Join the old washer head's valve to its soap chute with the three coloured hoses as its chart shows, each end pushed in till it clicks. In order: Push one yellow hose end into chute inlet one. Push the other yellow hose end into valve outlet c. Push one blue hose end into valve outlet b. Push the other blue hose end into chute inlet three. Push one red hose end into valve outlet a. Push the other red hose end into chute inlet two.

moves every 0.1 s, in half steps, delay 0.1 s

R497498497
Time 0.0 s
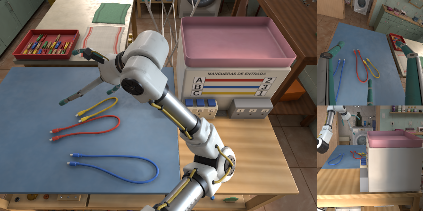C552 R436610363426560529542507591175t500404700i583548700m417548700e535637306

R494504500t500506500i495497500m505497500
R490512505t500512500i490494500m510494500
R486524509t500511500i490494500m510494500
R482532513500498500500t500511500i491495500m509495500
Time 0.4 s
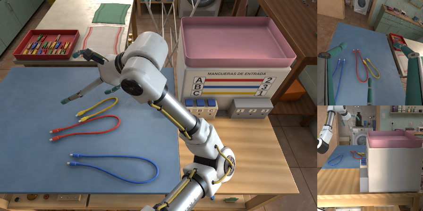C552 R435612364426560529541507591156t500416700i573542700m427542700e534638306

R478542518501494499500t500511500i490495500m510495500
R475548523500488497500t500511500i491495500m509495500
R474552528501480496500t500511500i491495500m509495500
R474552528501476496500t500511500i491494500m509494500
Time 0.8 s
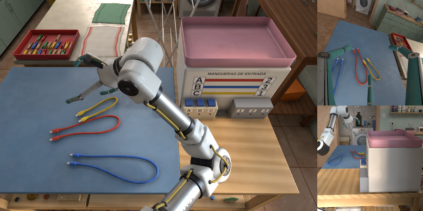C552 R432619367425561526537507592131t500428700i563536700m437536700e533641307

R474552528501474496500t500511500i491494500m509494500
R474550525501474496500t500511500i490494500m510494500
R475548523501474496500t500511500i490495500m510495500
R477546525501474496500t500511500i490495500m510495500
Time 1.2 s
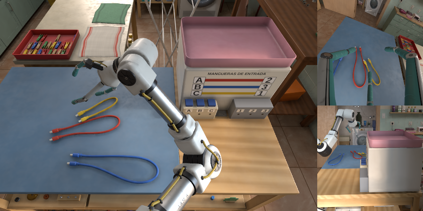C552 R428628371423562514523506597101t500444700i550529700m450529700e528645310

R478544523503474497500t500512500i490494500m510494500
R478542523503474497500t500512500i490494500m510494500
R478540520501474496500t500512500i490494500m510494500
R478540520501474496500t500512500i489494500m511494500
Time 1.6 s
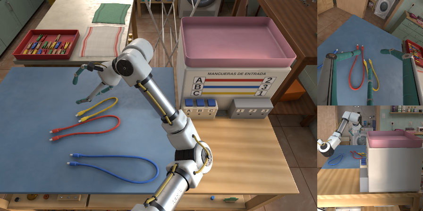C552 R424637375423564501506505600067t500462700i535520700m465520700e520648315

R478540520503474494500t500512500i489494500m511494500
R478540520504474496500t500506500i495497500m505497500
R477538522504474496500t500503500i495497500m505497500
R478540520503474497500t500504499i495497499m505497499
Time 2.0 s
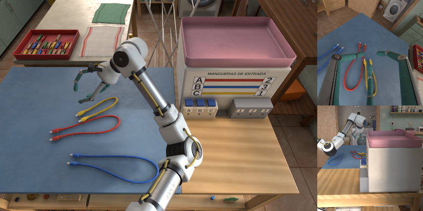C552 R421644378425565492492503600046t500473700i526515700m474515700e515648318

R477540522503474497500t500510498i489493497m511493497
R478540520503474497500t500499500i499500500m501500500
R477540522504474496500t500496501i503502501m497502501
R477540522504474496500t500495501e463474528
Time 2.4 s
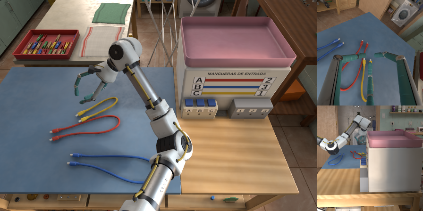C552 R417652382428567479474502597037t500475699i521513699m479513699e505647324

R477542522504474496500e463468528
R477544522504474496500
R475546523504474496500e447474527
R472548523503474497500e444468530
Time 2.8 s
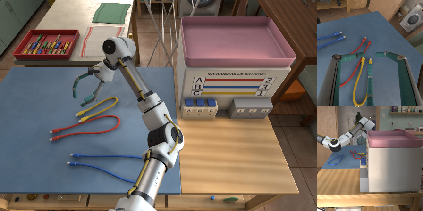C552 R414659385433568471461501592040t500474700i523513699m477513699e500643328

R472550526503476497500e441466527
R474548525504478498500
R474546522506480497500
R477544519503482497500
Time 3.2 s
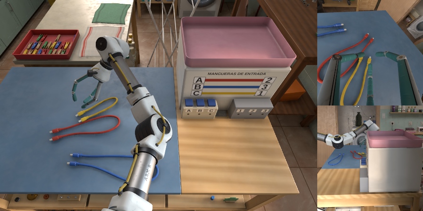C552 R410669390439570462447500585040t500474700i523513699m477513699e487638333

R479538516503488497500
R481536515
R486526512
hold
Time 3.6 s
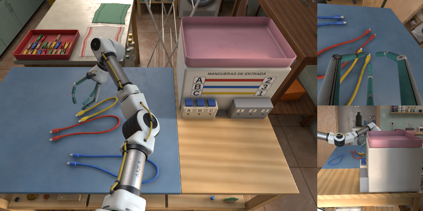C552 R407676393442570459442500582040t500474700i523513699m477513699e478636335

hold
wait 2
R498498496
R496502496
R489514498500496500500
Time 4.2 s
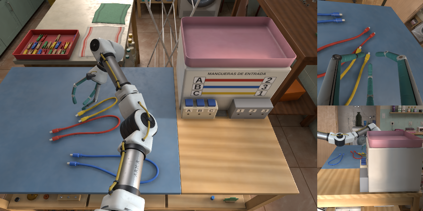C552 R406676393442571459442500582040t500474700i523513699m477513699e478636335

R482528499500494500500
R480536498501494499500
R486538498501496499500
R493532496
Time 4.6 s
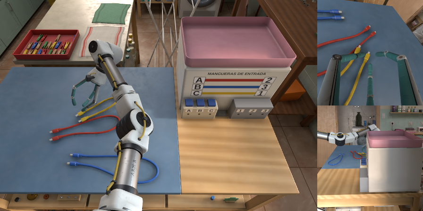C552 R404681393443571458440500580040t500474700i523513699m477513699e473636336

R497528497
R497524497
R498522496t500503500i498498500m502498500
R498526493t500506498i493495498m505496499
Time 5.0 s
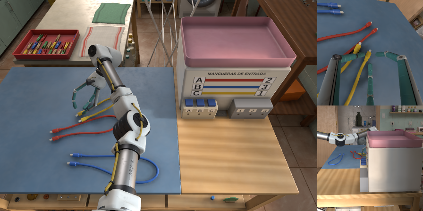C552 R404686394444571458440500580037t500474700i523513699m481513698e472637335

R498528493t500514496i483490494m512491496
R500522492t500524492i471484488m522484491
Rt500524492i472484488m521484490
Rt500493504i510504505m482505507
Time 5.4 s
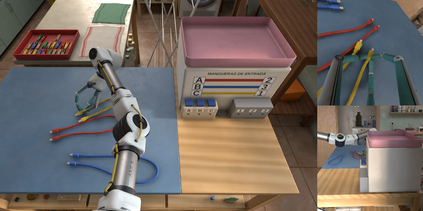C552 R404689393444571458440500580007t500486696i507507695m498506693e472639335

R498506493t500491504i515504506m478506508
Rt500495502i508501504m487501506
Rt500505498i493496498m496497502
Rt500514495i480489493m506492498
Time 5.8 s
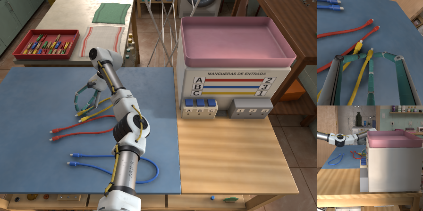C552 R404689393444571458440499580020t500479700i518510700m496507695e472639335

Rt500523491i471483486m518485490
Rt500527489i470482484m524482486
Rt500533486i463477477m531478480
Rt500533486i463476477m531477480
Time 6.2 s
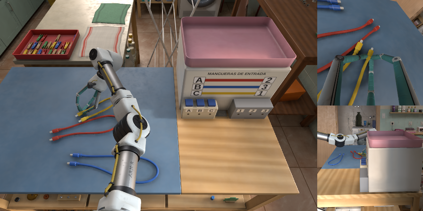C552 R404689393444571457440500580006t500485697i507506697m500505694e472639335

R498504496t500533485i462476476m531477479
hold
hold
hold
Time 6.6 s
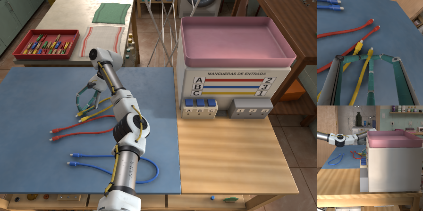C552 R404689393444571457440500580006t500486697i506506697m500505694e472639335

Rt500533486
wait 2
R508484494
R521460492
R541430486500508500500m532477479e571496492
R559410478501516501500t500527490i470481483m524481486
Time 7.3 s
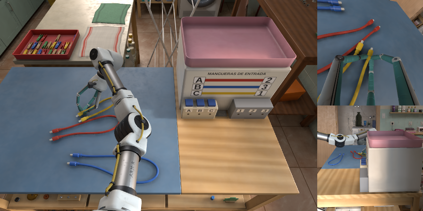C552 R405688393444571457440500580006t500486697i506506697m500505694e474639335

R581410466500526500500t500523492i475483486m520484489
R598416458499532501500t500526490i470481483m524481486
R610432450499538501500t500530488i466478480m528479482
R620446443499540501500t500534485i462476476m532477478
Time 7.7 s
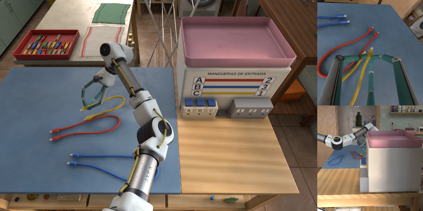C552 R419672388438571467453500588006t500485697i507506697m500505695e502643327

R624466438499542501500
R624478436499544501500e652510388
R623490434499544501500
R621494433499546501500t500530487i466478479m528479482
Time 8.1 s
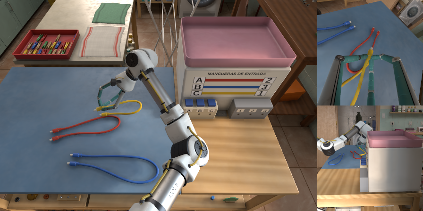C552 R440667380431571484477499597006t500486697i507506697m500505695e529645309

R618498433499546501500t500523491i474483486m520483488
R616498436499548499500
R611496437499546499500
R609496437500546500500
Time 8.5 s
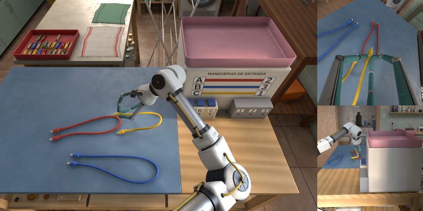C552 R458667372429570502502499600006t500485697i507506697m500505695e545642290

R606496440500546500500
R604496442500548500500
R603496446499548499500e526288362
R605496450500548500500e496298378
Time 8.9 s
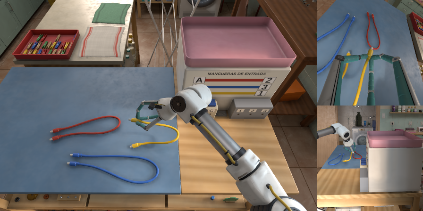C552 R477666363432570521529499596006t500485697i507506697m500505695e561618262

R608496456500548500500e480342396
R612496460500548500500
R612496466499548499500
R614498470499548499500t500525491i472482485m522482487
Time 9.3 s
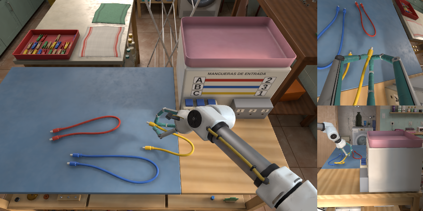C552 R496666357441570539555500584006t500485697i507506697m500505695e559587242

R614498475499548499500t500529488i468480481m526480483
R614498481500548500500t500532486i464477478m530478480
R616498485500548500500t500529488i468480481m526480483
R617496489500548500500t500532486i464477477m530478480
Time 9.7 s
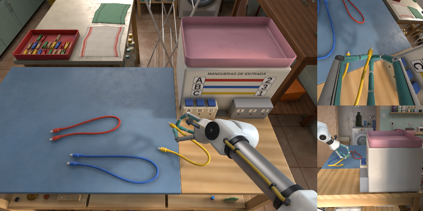C552 R517666353454571554576500565006t500486697i507506697m500505695e554576231

R621496494499548499500t500531487i465478479m529478481
R624498496500550497500t500525491i472482485m522482487e477458501
R626500498500548497500t500523491i474483486m520483488e481462512
R627504496501548499500e486472515
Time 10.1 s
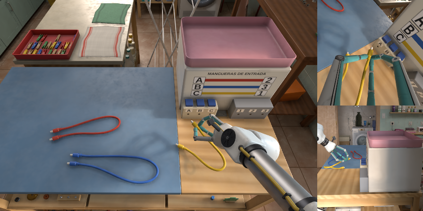C552 R539666353471571564591500541006t500486697i507506697m500505695e550568227

R629508492500546500500e495486517
R627516491500544500500e501494523
R624526485499542499500
R617536484500538497500
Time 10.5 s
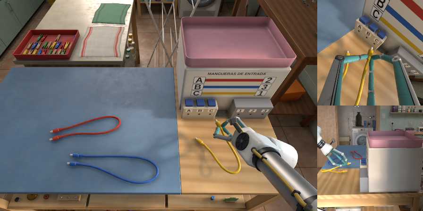C552 R562668353489571570599501515006t500486697i507506697m500505695e547564229

R604546488500534497500
R589548499501528499500
R567542516500520500500
R545532534500512500500
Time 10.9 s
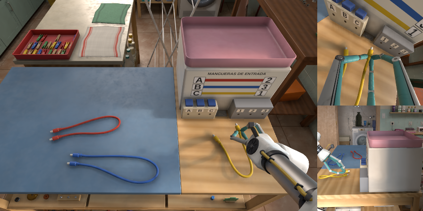C552 R582676352503571571600500495006t500486697i507506697m500505695e548564236

R524520542
R510510542
R502504527
R499498513501502499500
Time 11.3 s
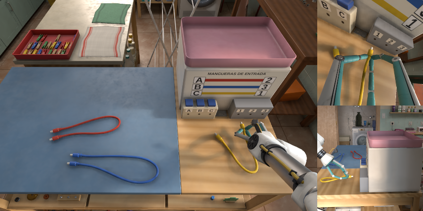C552 R588681358507571570600501490006t500486697i507506697m500505695e551568244

hold
hold
hold
hold
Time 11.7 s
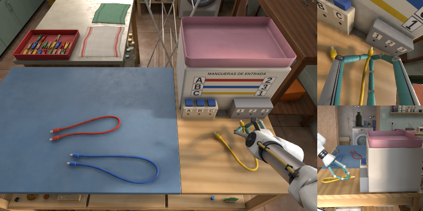C552 R589681360508570571599500489006t500486697i507506697m500505695e550568247

hold
hold
R496494496
R496492496
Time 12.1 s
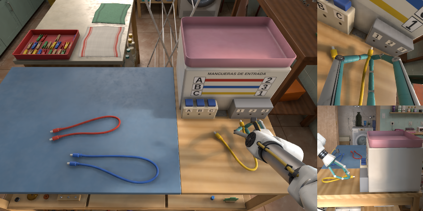C552 R589681360508570571599500489006t500486697i507506697m500505695e550568247

hold
hold
hold
hold
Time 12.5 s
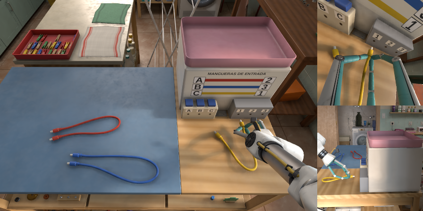C552 R588681360508570571599500489006t500486697i507506697m500505695e550567247

R498496511497502500500
R496496524496504502500
R495496534494508500500
R494496536494508500500
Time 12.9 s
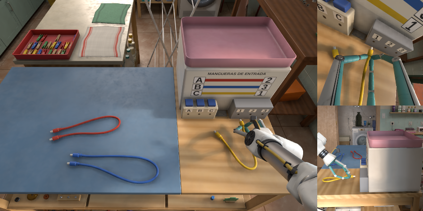C552 R588680361508571570599500488006t500486697i507506697m500505695e549566250

R495496531494506500500
R496496524497504500500
R498498514
R498496511
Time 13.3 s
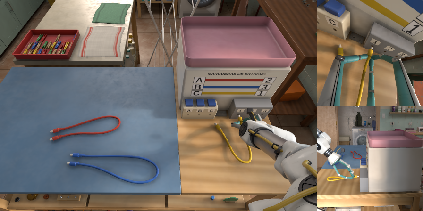C552 R588681367510574567599500484006t500486697i507506697m500505695e546563260

R499496510
R498496511
hold
Rt500525491i472482485m522482487
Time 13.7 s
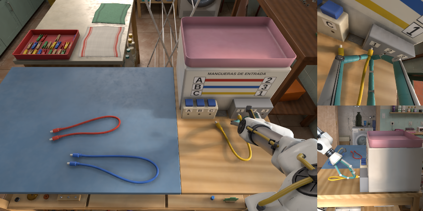C552 R588681369511574567599500484006t500486697i507506697m500505695e546564262

Rt500529488i468479481m526480483
Rt500532486i464477478m530477480
Rt500534485i462476476m532476478
R497496503
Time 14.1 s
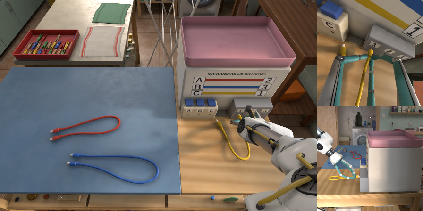C552 R588681369511574567599500484006t500486697i506506697m500505695e546564262

R499496504
R497496509
R498496511
R499494513
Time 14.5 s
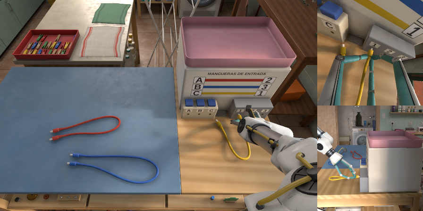C552 R588681369511574567599500484006t500486697i506506697m500505695e546564262

R499494516
R500494514
R499492516
R499492518
